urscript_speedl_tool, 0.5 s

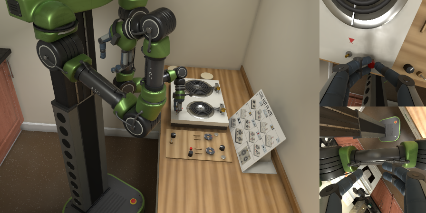R -129 452 796, -40 88 24, 75 47 -47, 40, tips 0 -29 145, 12 28 146, -12 28 146. L 180 1085 1358, -1 100 4, 16 4 -99, 5, tips 0 12 145, 12 -11 146, -12 -10 146. Base. Camera 2049, 4 62 79, 100 -6 0

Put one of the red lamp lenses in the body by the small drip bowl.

speedl(in_tool([0.000, 0.000, 0.000, 0.00, 0.00, 0.00]), a=5) # right
rq_move(174) # right
set_thumb([0.000, 0.000, 0.000]) # right
set_index([0.000, 0.000, 0.000]) # right
set_middle([0.000, 0.000, 0.000]) # right
speedl(in_tool([-0.003, 0.003, 0.019, 0.00, 0.00, 0.00]), a=5) # left
rq_move(255) # left
set_thumb([0.000, 0.000, 0.000]) # left
set_index([0.000, 0.000, 0.000]) # left
set_middle([0.000, 0.000, 0.000]) # left
set_base([0.000, 0.000, 0.000])
